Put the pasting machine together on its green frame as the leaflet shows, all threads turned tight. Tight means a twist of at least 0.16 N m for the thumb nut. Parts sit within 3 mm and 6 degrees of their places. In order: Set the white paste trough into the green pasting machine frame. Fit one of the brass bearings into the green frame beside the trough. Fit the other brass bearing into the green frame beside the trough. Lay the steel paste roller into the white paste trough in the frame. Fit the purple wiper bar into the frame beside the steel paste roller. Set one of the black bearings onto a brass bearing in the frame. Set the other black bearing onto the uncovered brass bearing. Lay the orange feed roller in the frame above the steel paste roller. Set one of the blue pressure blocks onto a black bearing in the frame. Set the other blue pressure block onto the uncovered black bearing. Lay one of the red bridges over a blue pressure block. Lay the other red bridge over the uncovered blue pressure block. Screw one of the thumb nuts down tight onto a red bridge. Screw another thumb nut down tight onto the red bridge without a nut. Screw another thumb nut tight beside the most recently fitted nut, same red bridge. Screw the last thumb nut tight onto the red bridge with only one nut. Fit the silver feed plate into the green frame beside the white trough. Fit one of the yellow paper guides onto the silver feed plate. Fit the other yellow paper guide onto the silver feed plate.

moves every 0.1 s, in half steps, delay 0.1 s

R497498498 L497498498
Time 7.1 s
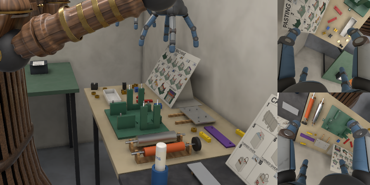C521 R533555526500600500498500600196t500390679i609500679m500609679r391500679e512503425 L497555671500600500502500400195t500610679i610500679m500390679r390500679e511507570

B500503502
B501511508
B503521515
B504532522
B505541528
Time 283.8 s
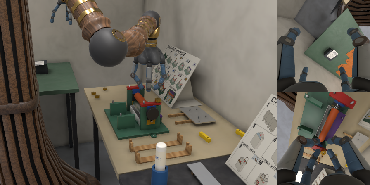C521 R513606541500600500600500501042t500470679i530500679m500531679r470500679e482544442 L383559732500600500531500405195t500610679i610500679m500390679r390500679e475470691

R444500560500464500500
R444498560500464500500
R445500559501464502500
R444500560501464502500
R444500560501464502500
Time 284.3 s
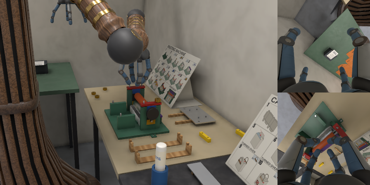C521 R498606558501600499594500535042t500470679i530500679m500531679r470500679e493546455 L383559732500600500531500405195t500610679i610500679m500390679r390500679e475470691

R447502558500466500500
R453504549500470500500e532502560
R459508541501474502500
R467512535501478502500
R468518533500480500500
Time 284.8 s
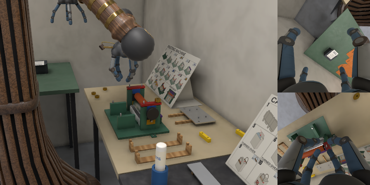C521 R485608574500600499578500562042t500470679i530500679m500531679r470500679e502547472 L383560732500600500531500405195t500610679i610500679m500390679r390500679e475470691

R459530544502472499500
R448538553503466500500
R445542559501466502500
R444544560500464500500
R444546560503464500500e506508580
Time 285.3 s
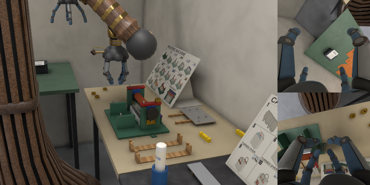C521 R473617588500600499558501581042t500470679i530500679m500531679r470500679e504551489 L383560732500600500531500405195t500610679i610500679m500390679r390500679e475470691

R445544559503464500500
R447544558503464500500
R444544557503464500500
R445544559501464502500
R445544559501464502500
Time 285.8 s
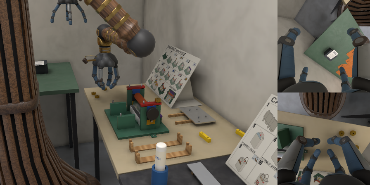C521 R457630605501600499526501597042t500470679i530500679m500531679r470500679e504554513 L383559732500600500531500405195t500610679i610500679m500390679r390500679e476470691

R447544558503464500500
R454542551503470500500e481500570
R468538533503480500500
R483528517503488500500
R494512505
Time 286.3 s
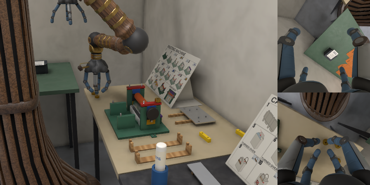C521 R445642620501600499496501600042t500470679i530500679m500531679r470500679e498555533 L383560732500600500531500405195t500610679i610500679m500390679r390500679e476470691

hold
R500498497
hold
R499504498
R502520499
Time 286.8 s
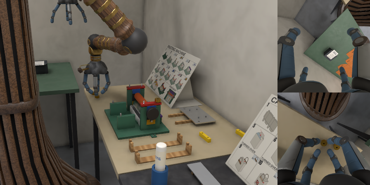C521 R444644621500600499494501600042t500470679i530500679m500531679r470500679e497556534 L383559732500600500531500405195t500610679i610500679m500390679r390500679e476470691

R502530499501500502500t500505500i495500500m500495500r505500500
R500528497i494500500r506500500
R500520497t500506500i494500500m500494500r506500500
Rt500506500i494500500m500494500r506500500
R499502496t500505500i494500500m500494500r506500500
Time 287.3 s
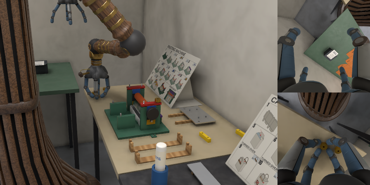C521 R444650621500600500494500600032t500475679i525500679m500526679r475500679e496557533 L383559732500600500531500405195t500610679i610500679m500390679r390500679e476470691

Rt500506500i494500500m500494500r506500500
R500504497t500501499i496500499m500499499r503500499
Rt500504498i494500497m500494497r506500497
Rt500507496i490500494m500490494r510500494
Rt500509495i487500493m500487493r513500493
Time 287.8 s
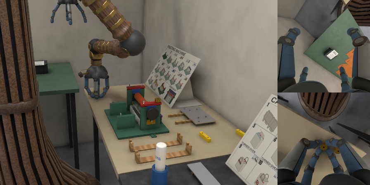C521 R444650621499600500494500600024t500479679i521500680m500522679r479500679e496557533 L383560732500600500531500405195t500610679i610500679m500390679r390500679e476470691

R500496497
R500478497m500488494
R506460495502498499500e520482498
R521452484502490499500
R537452473500478500500
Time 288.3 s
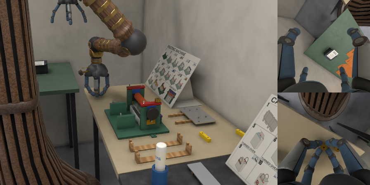C521 R445646621500600500494500600021t500480678i521500679m500521679r480501679e498556532 L383560732500600500531500405195t500610679i610500679m500390679r390500679e476470691

R553454464498470501500
R561456460500466500500
R562458459500466500500
R562456456497466500500e556434467
R562456456497464500500e553430467
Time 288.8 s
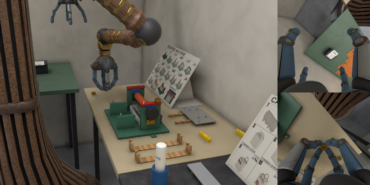C521 R459634611500600501467499594021t500480678i521500679m500521679r480501679e512543523 L383559732500600500531500405195t500610679i610500679m500390679r390500679e476470691

R562456459500464500500e549432462
R562458459500466500500
R562458459500466500500
R562456456497466500500
R562456456497466500500
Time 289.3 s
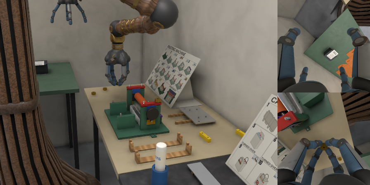C521 R477622600500600501437499577021t500480678i521500679m500521679r480501679e525524510 L383559732500600500531500405195t500610679i610500679m500390679r390500679e475470691

R562458459500464500500i488501493m499488494r511498494
R562458459500464500500
R562458456499466498500e520424459
R558464460500468500500
R553474464500470500500
